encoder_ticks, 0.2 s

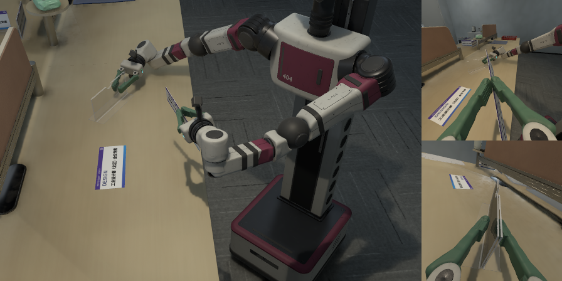R joints -12 61 28 -12 73 -117, 319 -645 55, 94 20 -27, 20 -98 0, 11. L joints 71 -9 28 -94 91 -74, 462 -186 239, -42 -88 -20, -90 37 23, 0. Torso joints 634. Camera 1232 529 1043, -59 -47 -65, -62 78 0
1913,2746,2367,1913,2880,713,11,2854,1948,2363,975,3083,1212,0,634

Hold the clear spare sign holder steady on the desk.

1916,2745,2363,1912,2882,713,0,2854,1948,2363,975,3083,1212,0,635
